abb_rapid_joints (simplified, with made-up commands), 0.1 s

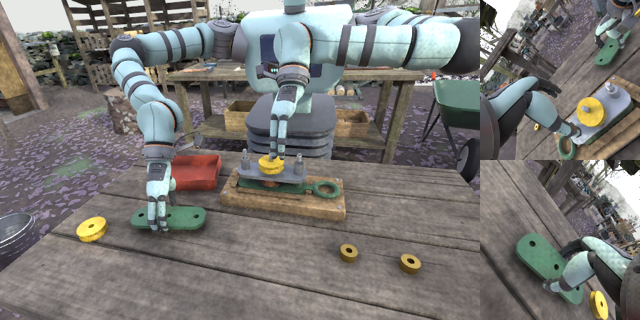R joints 85 59 -89 93 69 -51 74, 610 -193 28, 0 0 -100, 98 20 0, 54, tips 13 7 104, 17 73 105, 3 73 106. L joints 89 41 -68 117 90 -116 129, 481 21 147, 1 0 -100, -100 2 -1, 72, tips 13 3 104, 18 -82 105, 3 -82 105. Torso joints 212. Base. Camera 932 79 377, -82 -27 -50, -28 96 -7
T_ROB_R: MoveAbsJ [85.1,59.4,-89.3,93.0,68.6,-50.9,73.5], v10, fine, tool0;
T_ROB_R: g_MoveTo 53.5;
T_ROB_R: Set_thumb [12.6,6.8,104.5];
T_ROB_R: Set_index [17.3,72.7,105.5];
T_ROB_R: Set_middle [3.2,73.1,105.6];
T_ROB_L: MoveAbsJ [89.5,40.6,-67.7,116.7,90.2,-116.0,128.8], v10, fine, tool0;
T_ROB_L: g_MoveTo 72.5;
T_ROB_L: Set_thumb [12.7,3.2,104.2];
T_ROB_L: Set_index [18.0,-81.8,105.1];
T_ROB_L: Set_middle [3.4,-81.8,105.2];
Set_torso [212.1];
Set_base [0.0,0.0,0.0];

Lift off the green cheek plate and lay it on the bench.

T_ROB_R: MoveAbsJ [84.7,59.0,-89.3,92.7,67.9,-50.8,73.9], v30, fine, tool0;
T_ROB_R: g_MoveTo 39.8;
T_ROB_R: Set_thumb [12.6,9.3,104.5];
T_ROB_R: Set_index [17.3,71.2,105.5];
T_ROB_R: Set_middle [3.2,72.6,105.6];
T_ROB_L: MoveAbsJ [90.2,36.8,-70.6,116.0,89.7,-117.4,134.4], v200, fine, tool0;
T_ROB_L: Set_thumb [12.9,3.1,104.1];
T_ROB_L: Set_index [17.9,-81.5,105.0];
T_ROB_L: Set_middle [3.4,-82.3,105.2];
Set_base [0.1,0.1,0.0];
